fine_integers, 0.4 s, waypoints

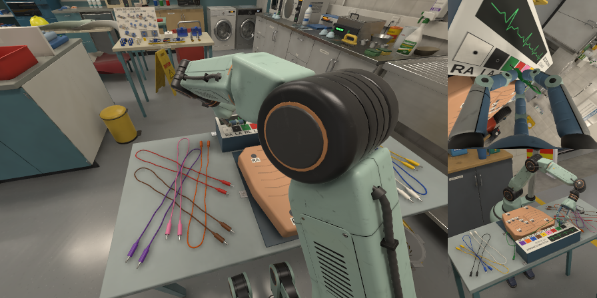R 559 8 129, 18 -70 -69, 19 -66 73, 10, tips 0 -18 147, 12 1 146, -10 0 145. Base. Head -13 46. Camera 80 192 484, 68 -16 -72, -22 -97 0
55919,801,12881,23091,3100,1203,1027,0,-1814,14695,1167,125,14589,-952,29,14485,0,0,0,-2245,7988

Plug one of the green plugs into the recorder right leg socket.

55695,334,12370,23084,3103,1199,0,0,-1829,14700,-517,-119,13753,537,-99,13747,-10,-7,0,-2234,7992
